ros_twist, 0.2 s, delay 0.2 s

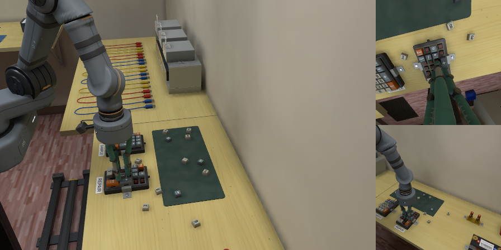R 415 -69 45, 1 1 -100, 50 -87 0, 20. Base. Camera 486 -831 687, 14 83 -54, 98 -17 -1

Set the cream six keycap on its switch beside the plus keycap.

twist: {linear: {x: 0.001, y: -0.001, z: -0.006}, angular: {x: 0.00, y: 0.00, z: 0.00}}
gripper: {position: 0.031}
cmd_vel: {linear: {x: 0.000, y: 0.000}, angular: {z: 0.00}}
